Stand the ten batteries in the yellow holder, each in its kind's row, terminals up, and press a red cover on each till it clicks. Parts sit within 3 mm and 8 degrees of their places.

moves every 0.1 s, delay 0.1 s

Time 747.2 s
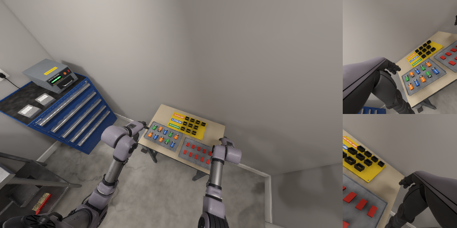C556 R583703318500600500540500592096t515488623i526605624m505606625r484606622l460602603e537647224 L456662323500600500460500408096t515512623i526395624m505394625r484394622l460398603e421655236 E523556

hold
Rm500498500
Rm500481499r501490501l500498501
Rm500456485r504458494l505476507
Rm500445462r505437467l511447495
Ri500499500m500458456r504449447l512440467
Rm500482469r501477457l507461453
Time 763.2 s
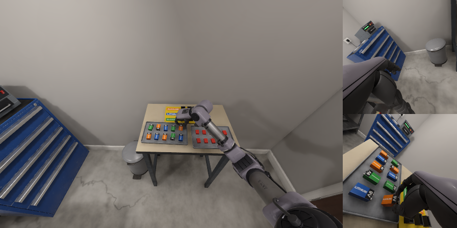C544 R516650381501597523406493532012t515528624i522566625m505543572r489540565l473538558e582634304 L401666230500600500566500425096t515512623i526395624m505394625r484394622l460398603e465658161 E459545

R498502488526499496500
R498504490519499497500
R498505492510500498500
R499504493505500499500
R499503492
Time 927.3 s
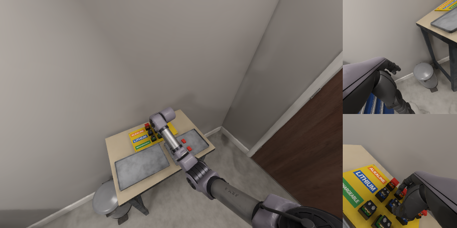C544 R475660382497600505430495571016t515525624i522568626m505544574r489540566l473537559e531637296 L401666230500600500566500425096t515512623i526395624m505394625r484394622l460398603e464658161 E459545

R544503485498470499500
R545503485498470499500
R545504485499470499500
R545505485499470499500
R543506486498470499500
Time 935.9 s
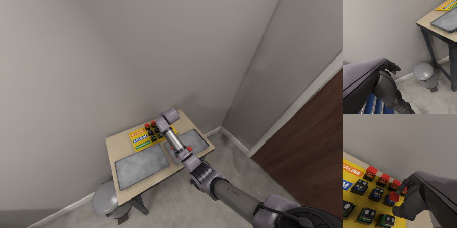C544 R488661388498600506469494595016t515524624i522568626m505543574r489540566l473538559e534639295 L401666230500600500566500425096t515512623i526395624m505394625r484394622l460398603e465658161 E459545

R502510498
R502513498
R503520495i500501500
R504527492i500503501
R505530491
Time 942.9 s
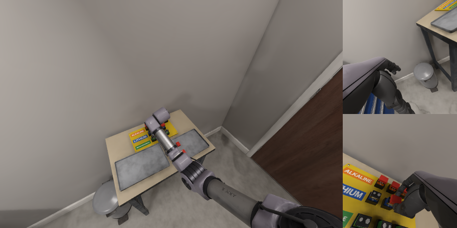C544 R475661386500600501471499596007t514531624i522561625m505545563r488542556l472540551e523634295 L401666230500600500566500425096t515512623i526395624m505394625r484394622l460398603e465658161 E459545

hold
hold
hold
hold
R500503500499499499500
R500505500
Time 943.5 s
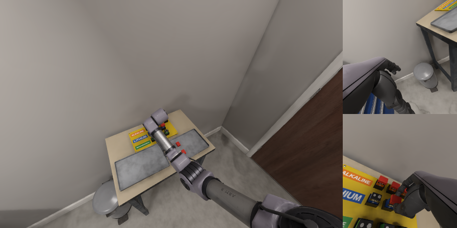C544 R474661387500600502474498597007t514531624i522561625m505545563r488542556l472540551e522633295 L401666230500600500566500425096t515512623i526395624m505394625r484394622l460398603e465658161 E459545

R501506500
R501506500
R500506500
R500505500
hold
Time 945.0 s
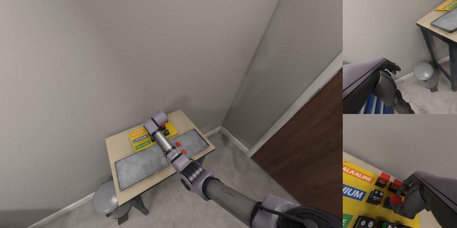C544 R475665387500600501474499596011t514528624i522564626m505545563r488542556l472540551e522633295 L401666230500600500566500425096t515512623i526395624m505394625r484394622l460398603e465658161 E459545

Rm500498507r500498506l501498505
Rm500500506r500499506l500499505
R500495500m500500505r500499505l500499504
R500491500t501500500
R500490499501499501500
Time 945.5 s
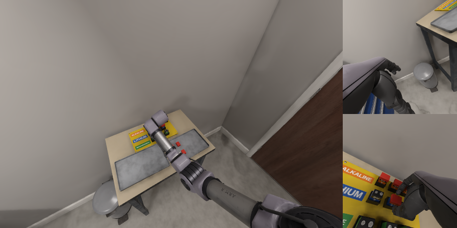C544 R475664387500600501474499596016t514525624i522568626m505543573r489540565l473538558e522633295 L401666230500600500566500425096t515512623i526395624m505394625r484394622l460398603e465658161 E459545

R501492498502498501500l500500501
R504496494502497501500
R505498490502497501500
R506500488502498501500
R505502489501498501500
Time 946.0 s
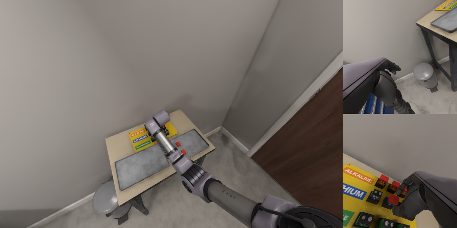C544 R476661384499600504470496595016t515525624i522568626m505543574r489540566l473538560e524636292 L401666230500600500566500425096t515512623i526395624m505394625r484394622l460398603e465658161 E459545

R503506493
R501509497
R501511498
R502516496500500500500
R503523493
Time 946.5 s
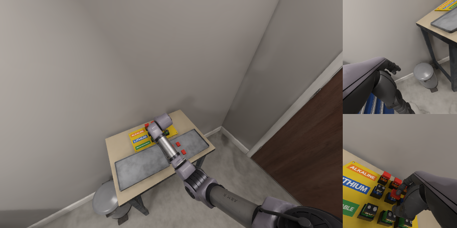C544 R477663381497600507468493595015t515525624i522566625m505543574r489540566l473538560e528641288 L401666230500600500566500425096t515512623i526395624m505394625r484394622l460398603e465658161 E459545

R504528491i500503501
R505529491
Ri501505503
hold
Ri501506504
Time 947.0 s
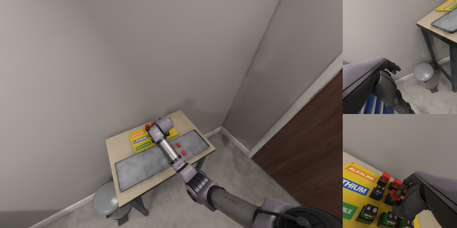C544 R477664381494599510469488594014t515525624i522565623m505543574r489540566l473538560e529643286 L401666230500600500566500425096t515512623i526395624m505394625r484394622l460398603e465659160 E459545

R505525490i501507504
R503512493i501508504
R501499497494499496500i501508503
R502495499496495496500i501507502
R504493499498490498500
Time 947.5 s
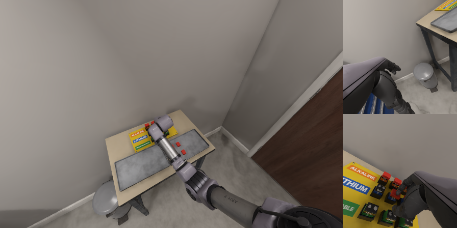C544 R477662381496600507468492594016t515525624i522569627m505543574r489540566l473538560e528641288 L401666230500600500566500425096t515512623i526395624m505394625r484394622l460398603e465658161 E459545

R510492496499484499500i500498499
R516496492499478498500i500495498
R519499488499474499500
R522500487499472499500
R524500487499472499500
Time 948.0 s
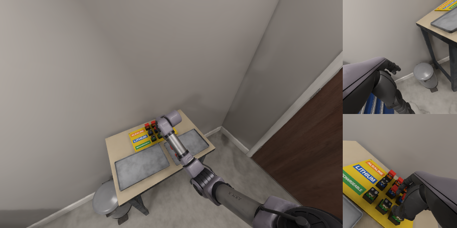C544 R484660377497600504438495578016t515525624i522569626m505543574r489540566l473538560e538643292 L401666230500600500566500425096t515512623i526395624m505394625r484394622l460398603e464658161 E459545

R524501486499471499500
R524503485499472500500
R525504485499472500500
R526504486499472499500
R525505486498472499500
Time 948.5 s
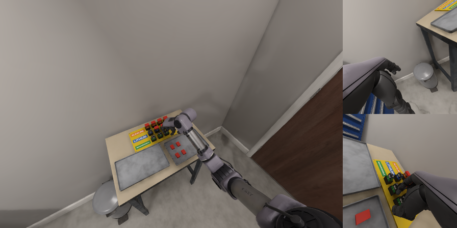C544 R497661369498600503407497536016t515525624i522568626m505543574r489540566l473538560e561643298 L401666230500600500566500425096t515512623i526395624m505394625r484394622l460398603e464658161 E459545

R523507486498472499500
R522508487499472499500
R518510490499474499500
R514512492499477499500
R509513495499484500500
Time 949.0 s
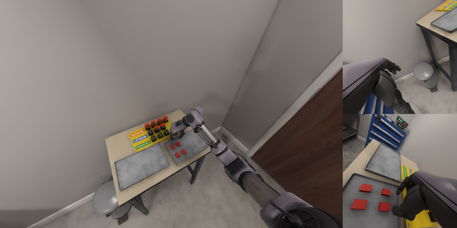C544 R509665362499600501401499485016t515525624i522568626m505543574r489540566l473538560e573638303 L401666230500600500566500425096t515512623i526395624m505394625r484394622l460398603e464658161 E459545

R505512497499492500500
R502508498499496500500
hold
R500500501
hold
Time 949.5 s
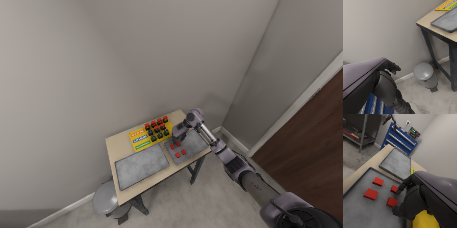C544 R511670360499600499405499468016t515525624i522568626m505543574r489540566l473538560e573637303 L401666230500600500566500425096t515512623i526395624m505394625r484394622l460398603e465658161 E459545

hold
hold
R499506500500501499500
R499511499
R499513499
R499513500501500500500
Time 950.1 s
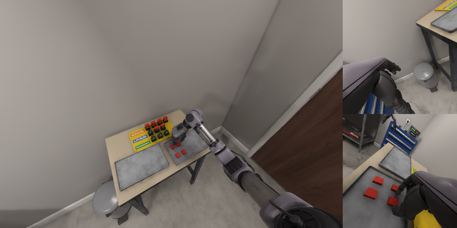C544 R511672360500600499405500469016t515525624i522568626m505543574r489540566l473538560e572638303 L401666230500600500566500425096t515512623i526395624m505394625r484394622l460398603e465658161 E459545

R500509500
R500505500i500498500
R500502500t500504500i500495500
Ri500495500
Rt500504500i500494500
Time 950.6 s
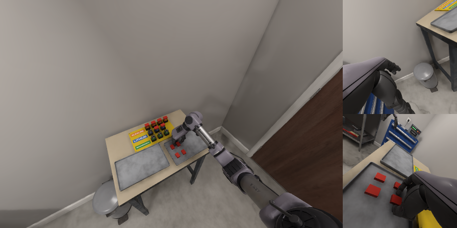C544 R511676360500600500405500469014t515526624i522567626m505543574r489540566l473538560e571639301 L401666230500600500566500425096t515512623i526395624m505394625r484394622l460398603e465658161 E459545

Rt500504500i500494500
Rt500504500i500494500
Rt499500500i500497499
Rt500504499i499494498l500500499
Rt501509497i499490496m500500497r500500497l500500497
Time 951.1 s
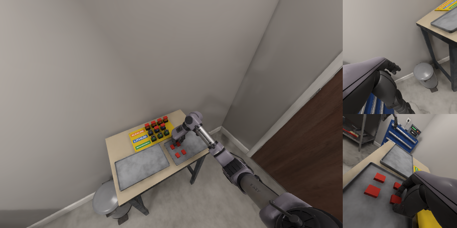C544 R511676360500600500405500469008t515529625i522562626m505543574r489540566l473538560e571639301 L401666230500600500566500425096t515512623i526395624m505394625r484394622l460398603e465658161 E459545

Rt502512497i499489496
R500499500i499489496m500500497r500500497
R499492501500502500500t502512497i499488496m500500497r500500497l500500498
R496483502500505500500m500500497l500500498
R490477504500513500500i499489496m500500497r500500497l500500498
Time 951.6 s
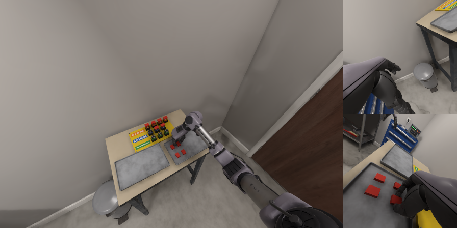C544 R511675360500600500404500470007t514530624i522560625m505543570r489540562l473538556e572639302 L401666230500600500566500425096t515512623i526395624m505394625r484394622l460398603e465658161 E459545

R483476507500521500500t503512497m500500497r500501497l500500498
R476481510500526501500
R471485512500528501500m500500497r500501498l500501498
R468488513500529500500
R467491513501529500500m500501498r500501498l500501498
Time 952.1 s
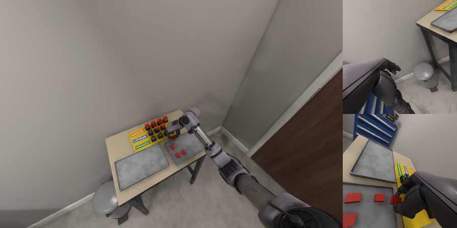C544 R500664365499600500400499510007t514530624i522560625m505543566r488541558l473538553e565640300 L401666230500600500566500425096t515512623i526395624m505394625r484394622l460398603e465658161 E459545

R465493514501530500500
R465495514501529500500
R465496515501529500500t503512497m500501499r500501499l500501499
R466497514501529499500
R466499514501530499500
